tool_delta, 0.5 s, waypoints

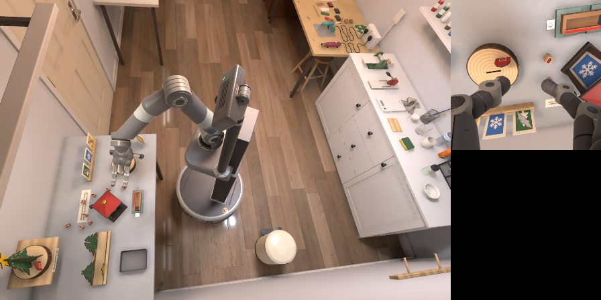R -410 1298 508, -16 98 -8, -6 -9 -99, 44, tips 0 -35 176, 30 120 161, 0 33 178, -30 120 161. Base. Camera 1477, 11 89 44, 99 -12 0

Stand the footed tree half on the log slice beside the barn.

R542613488486533557501t500500500i500501499m500500500r500505495 B500500500
